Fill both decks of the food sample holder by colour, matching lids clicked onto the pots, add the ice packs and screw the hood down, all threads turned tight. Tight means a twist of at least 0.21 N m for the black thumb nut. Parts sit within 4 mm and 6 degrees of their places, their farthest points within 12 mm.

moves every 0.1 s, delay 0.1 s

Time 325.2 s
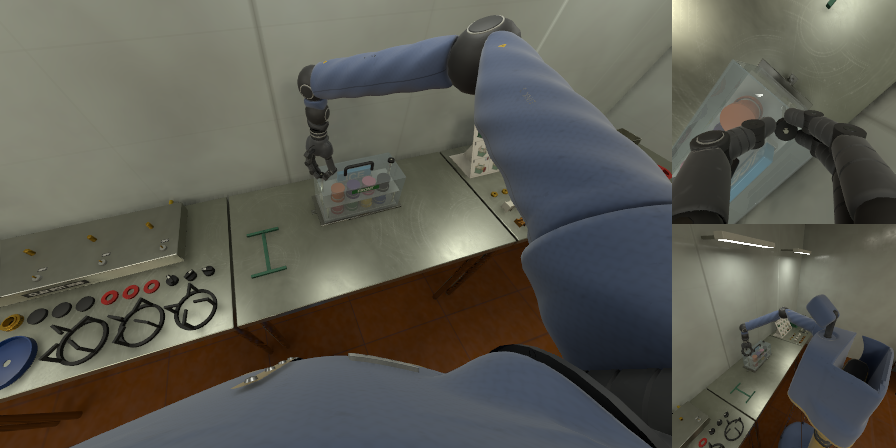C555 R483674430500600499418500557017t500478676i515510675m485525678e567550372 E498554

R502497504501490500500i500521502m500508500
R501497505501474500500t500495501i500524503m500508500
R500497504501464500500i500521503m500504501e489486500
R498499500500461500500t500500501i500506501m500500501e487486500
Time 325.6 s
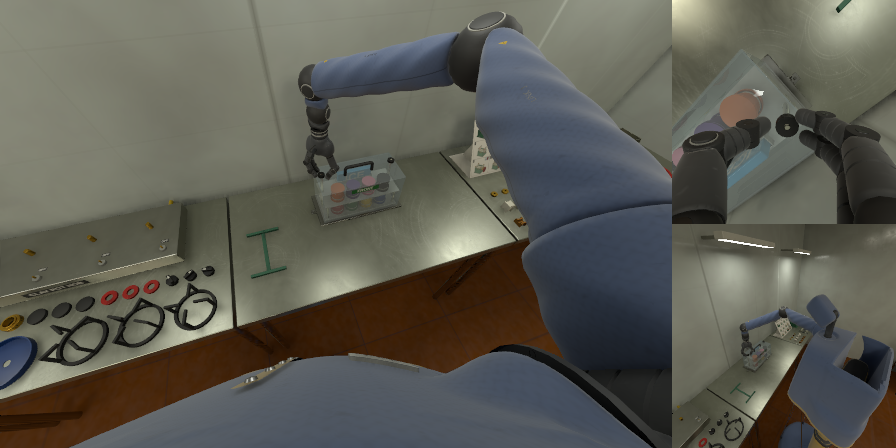C555 R483673431500600500409500541036t500472676i515527677m485533678e566548372 E498554

R498498500500461500500t500503500i500497500m500495500
R497499499500461500500t500504499i500494500m500494499
R498498499501471500500t500506499m500494499
R499497499501487500500t500505500i500495500m500495500
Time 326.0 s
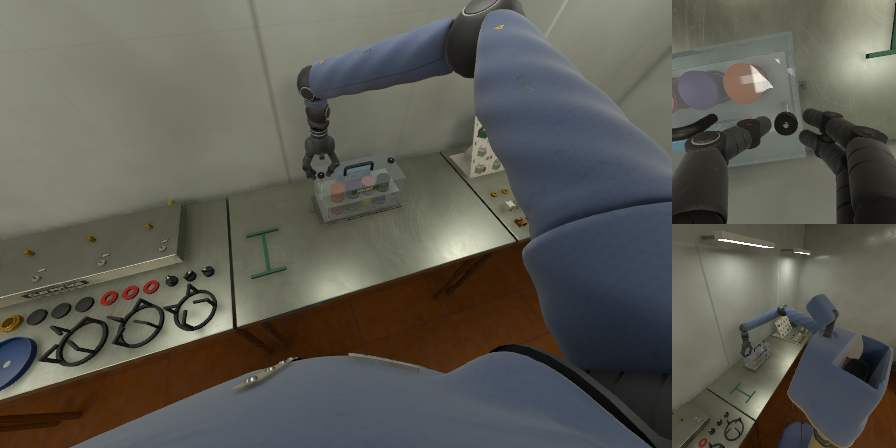C555 R483674432500600500401500483035t500473677i515531678m485530678e563541372 E498554

R500498499500497500500t500504500i500495500m500495500
R500499499t500499500i500495500m500496500
Ri500495500m500495500
Ri500495500m500495500
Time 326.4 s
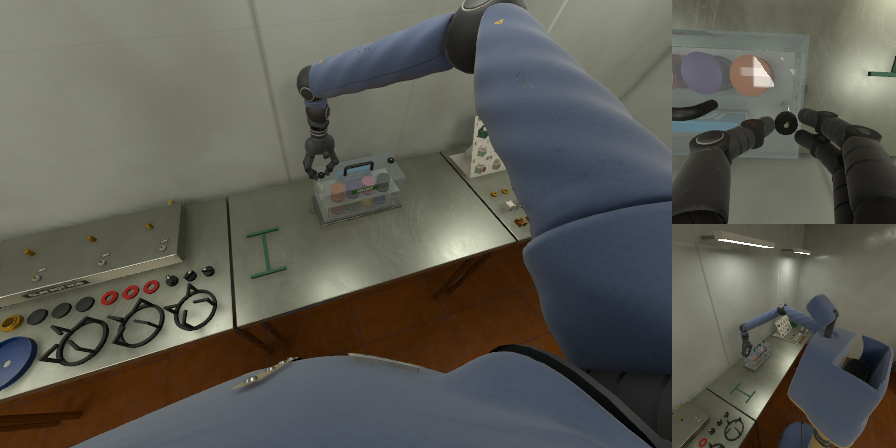C555 R483673432500600500404500472026t500477677i515526678m485524678e562540372 E498554

Ri500495500m500495500
Ri500495500m500495500
R499499499500509500500i500495500m500495500e497503500
R500499499500523500500i500501500m500495500
